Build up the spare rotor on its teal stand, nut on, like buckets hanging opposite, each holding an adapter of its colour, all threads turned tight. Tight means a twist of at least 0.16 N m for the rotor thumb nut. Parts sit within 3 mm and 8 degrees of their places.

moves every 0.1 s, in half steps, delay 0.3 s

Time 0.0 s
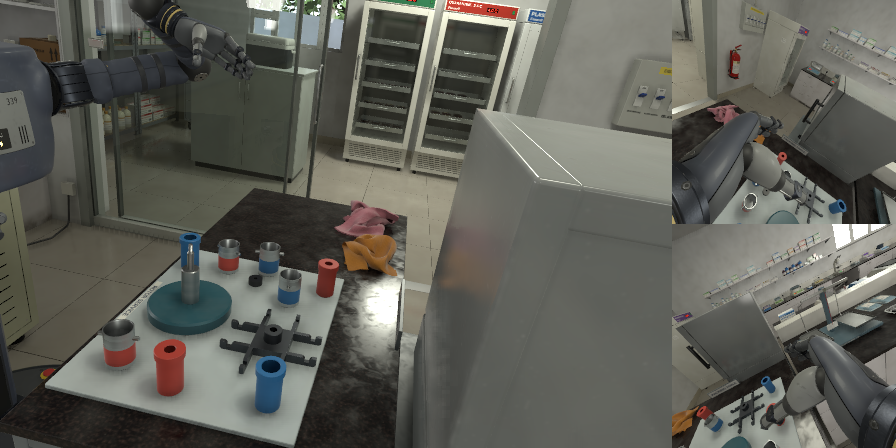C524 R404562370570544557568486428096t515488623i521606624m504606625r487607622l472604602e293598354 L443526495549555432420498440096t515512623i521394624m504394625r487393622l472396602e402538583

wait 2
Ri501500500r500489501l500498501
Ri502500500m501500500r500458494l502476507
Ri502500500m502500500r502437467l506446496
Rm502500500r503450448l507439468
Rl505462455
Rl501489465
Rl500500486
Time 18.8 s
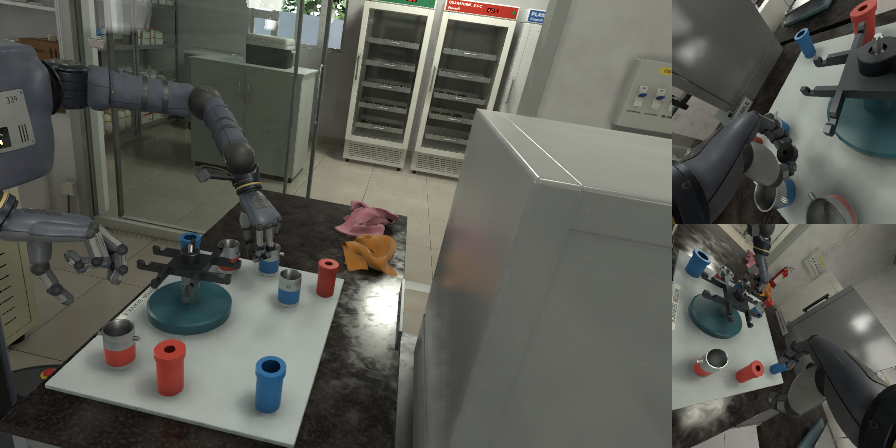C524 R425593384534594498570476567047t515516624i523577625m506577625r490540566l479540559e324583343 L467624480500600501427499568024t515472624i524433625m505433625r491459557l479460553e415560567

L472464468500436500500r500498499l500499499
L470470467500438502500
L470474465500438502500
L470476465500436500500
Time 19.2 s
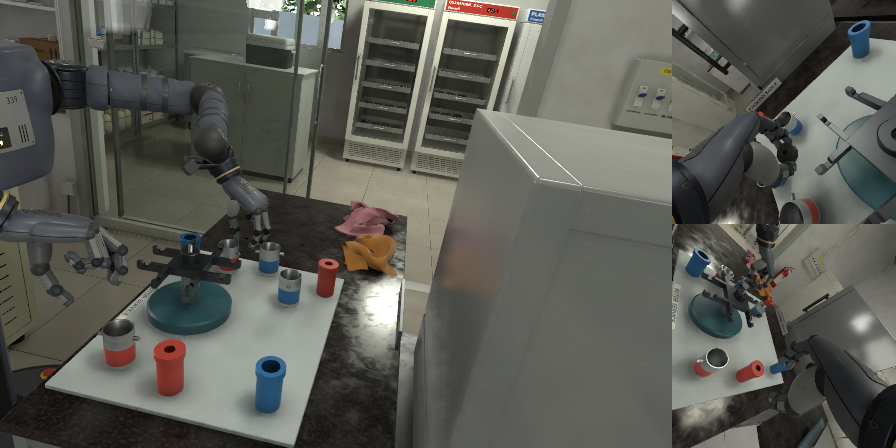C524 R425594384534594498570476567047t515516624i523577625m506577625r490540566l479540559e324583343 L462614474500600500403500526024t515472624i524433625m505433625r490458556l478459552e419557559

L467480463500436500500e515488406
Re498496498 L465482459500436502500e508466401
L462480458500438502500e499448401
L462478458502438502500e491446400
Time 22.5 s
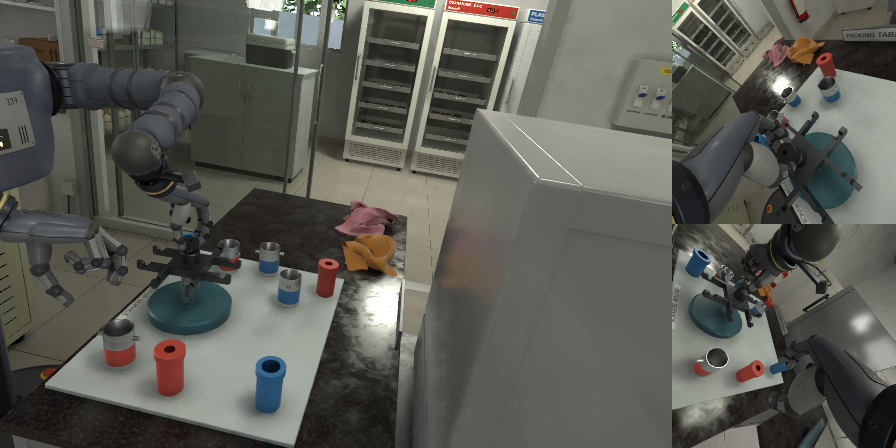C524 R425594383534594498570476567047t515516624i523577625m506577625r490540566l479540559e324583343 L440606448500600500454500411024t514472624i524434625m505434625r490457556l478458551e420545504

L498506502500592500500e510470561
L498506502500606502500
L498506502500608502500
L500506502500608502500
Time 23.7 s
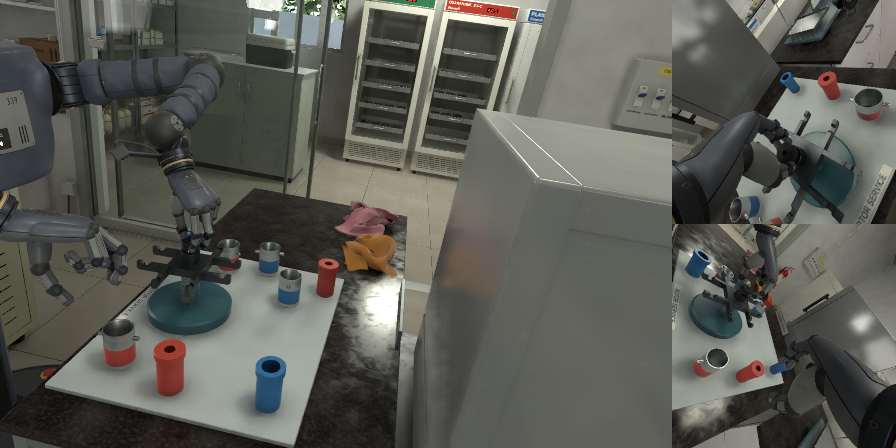C524 R425594384534594498570476567047t515516624i523577625m506577625r490540566l479540559e324583343 L440607449500600501427500568024t514473624i524434625m505434624r490457556l478458551e421538544

L500504500500568500500e507556505
L500504500500574500500e510588496
L500504500500580502500e508608478
Re500504502 L500504500500586502500t507461482i496523491e508590454
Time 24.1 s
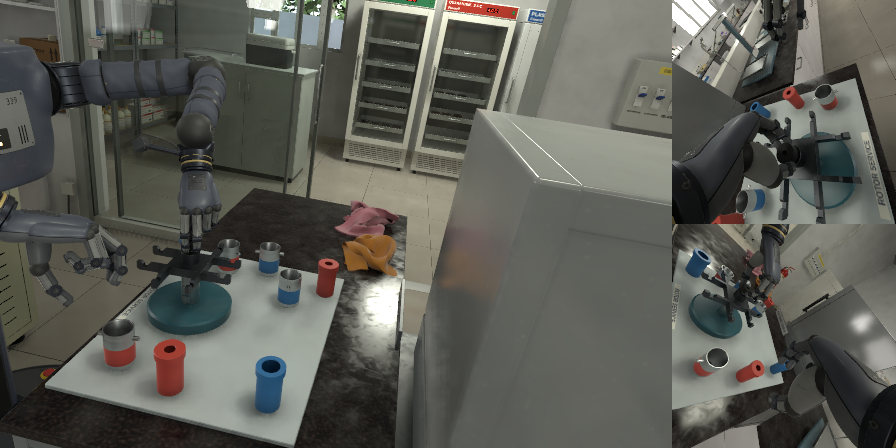C524 R425594383534594498570476567047t515516624i523577625m506577625r490540566l479540559e324583343 L440607449500600500473500596024t514472624i524434625m505433625r490457556l478458551e421541549

L500506500500596500500
L500506500500604500500
L500506500502608500500
L498504500500588502500e501486409
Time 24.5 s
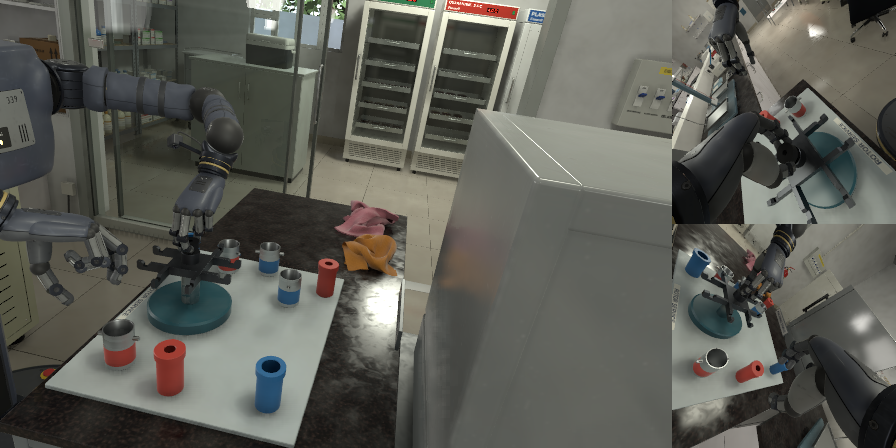C524 R425593384534594498570476567047t515516624i523577625m506577625r490540566l479540559e324583343 L440607449500600500532500595024t514472624i524434625m505434625r490457556l478458551e423560544

L498504500500546502500
Lt503460481m501518492
hold
hold
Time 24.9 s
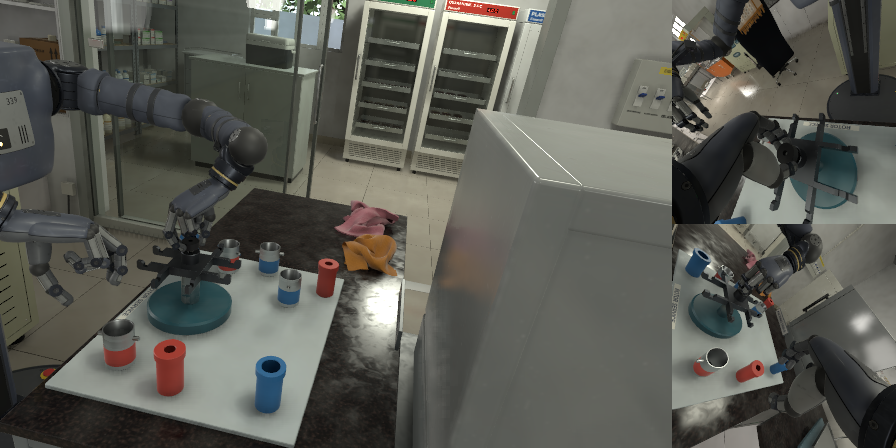C524 R425594383534594498570476567047t515516624i523577625m506577625r490540566l479540559e324584343 L440607449500600500587500549024t516473624i523433625m505435624r490457556l478458551e424561525

Lt502476492i498513496m500510496
L498504502500498500500t501498500i500501500m499502500
L500504502500494500500t501501500i500498500m499499500
L500504502500486500500t501502500i500497500m500498500
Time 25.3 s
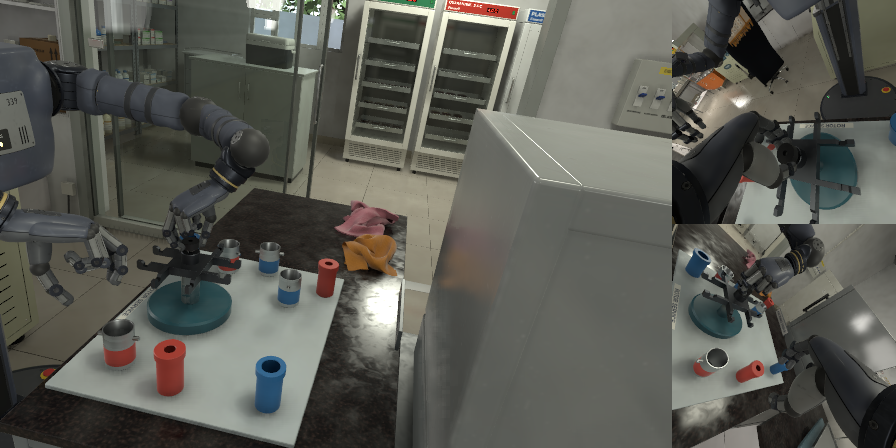C524 R425594384534594498570476567047t515516624i523577625m506577625r490540566l479540559e324584343 L440607449500600500590500544024t515473624i523434625m506434625r490457556l478458551e424561523

L500502502500468500500t501502500i500496500m500497500
L500500500500450500500t501507500i500493500m500493500r500501502l500501501
L500500502500426500500t500507500m501492500r500502504l500502504e499496575
L498498502500408500500t500504500m501495500r500503505l501502506
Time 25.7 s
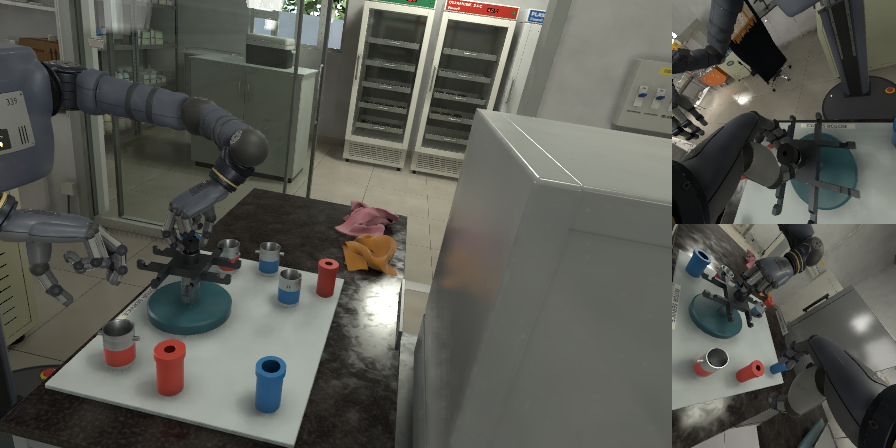C524 R425594383534594498570476567047t515516624i523577625m506577625r490540566l479540559e324584343 L440607449500600500587500549029t515476624i523431625m505432625r490457556l478458551e424561524

L498496500500406500500i501499500r500501506l500501504
L498498498498410500500l500500502e492458562
L500498498498416500500r500499503l500500502
L500498500498422500500m501500500r500500502
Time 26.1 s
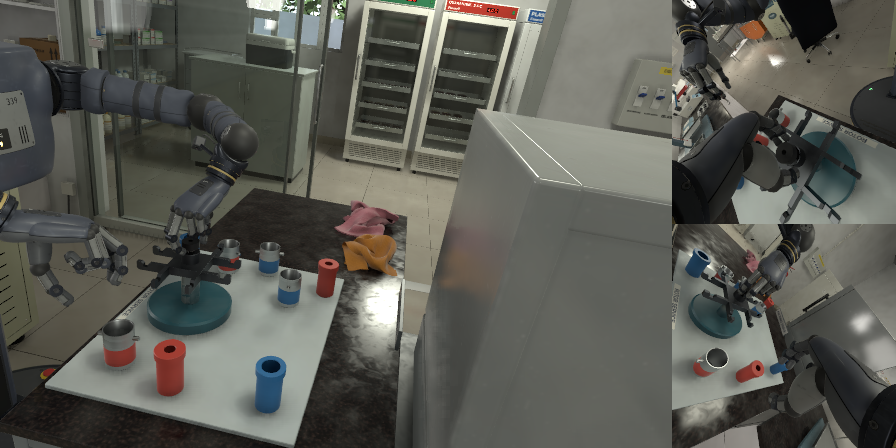C524 R425594384534594498570476567047t515516624i523577625m506577625r490540566l479540559e324583343 L440607449500600501550499587043t516483624i523425625m505425625r490459559l478460554e423561540

L498498500500426500500t499499500r500500502
L498500500500426500500l501500501e499484504
L500500498500424500500r500501501
L502500500500420500500r500501501
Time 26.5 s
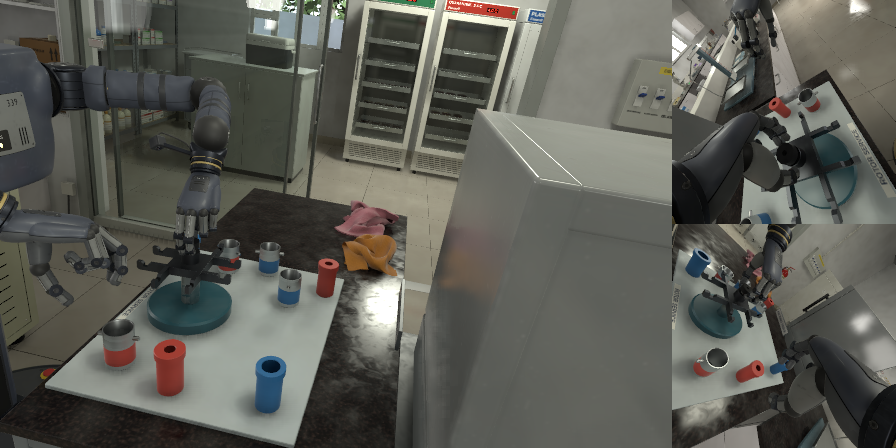C524 R425594383534594498570476567047t515516624i523577625m506577625r490540566l479540559e324584343 L440607449500600500488500599043t516482624i524425625m506425625r490459564l478460558e422551550

L502498500500414500500l500501501
L502498498500406500500
L500498498500400500500
L500498500500396500500e507496410
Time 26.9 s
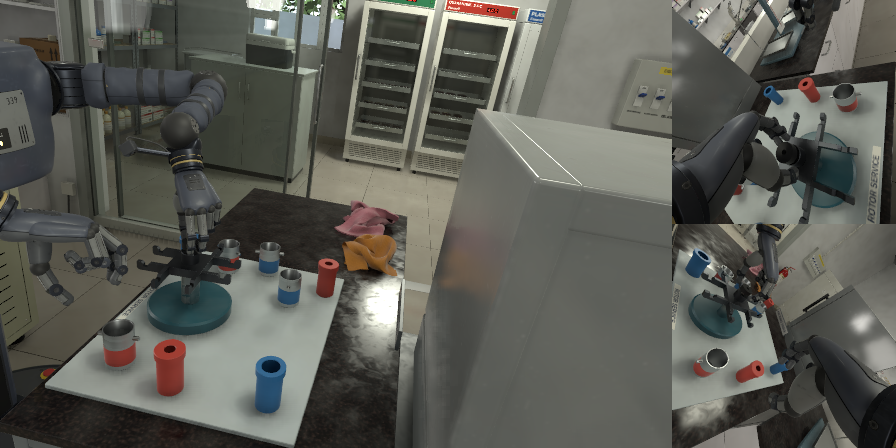C524 R425594384534594498570476567047t515516624i523577625m506577625r490540566l479540559e324583343 L440607449500600501436499577042t515482624i524425625m507425625r490460566l479460559e422548548

L502500500502396500500
L502500500502398500500e497506401
L498500500502398502500e490484402
L496502501502398502500e479452402
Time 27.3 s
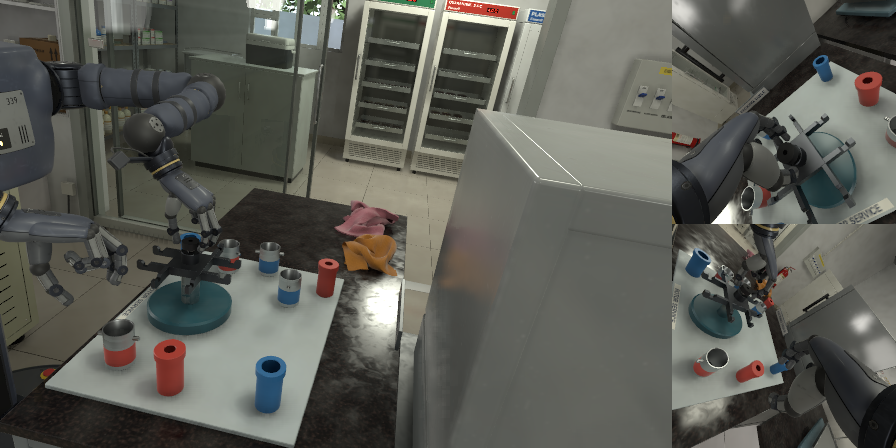C524 R425594384534594498570476567047t515516624i523577625m506577625r490540566l479540559e324583343 L440606449500600499401500513042t515482624i524425625m507425625r490460566l479461559e424548533

L498500500502398500500e473448411
L502494498500406500500e481494434
L500496500500444500500
hold
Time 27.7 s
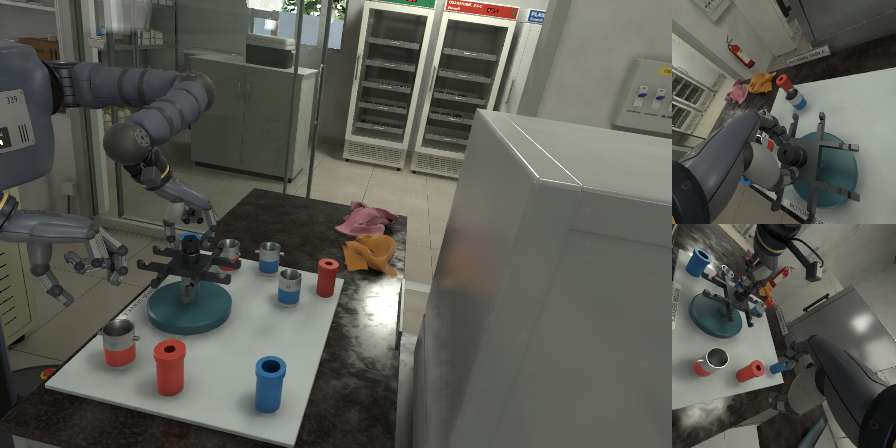C524 R425594384534594498570476567047t515516624i523577625m506577625r490540566l479540559e324583343 L440607449499600500420500439042t515482624i524425625m507425625r490460566l479461559e422544512

hold
hold
L500500498500502500500t500495500i500505500m500504500
L500502498500504500500t500488500i500511500m500511500
